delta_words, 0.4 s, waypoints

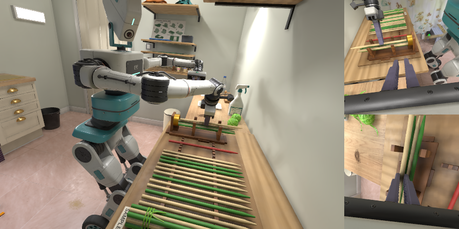R 221 362 819, 11 87 49, -17 50 -85, 11. L 166 250 1081, -18 58 -80, -97 0 22, 16. Base. Camera 467, 3 38 93, 100 -8 0

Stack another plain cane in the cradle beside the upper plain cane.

R down 5 tipaway 0 close 3 L right 0 B500500500
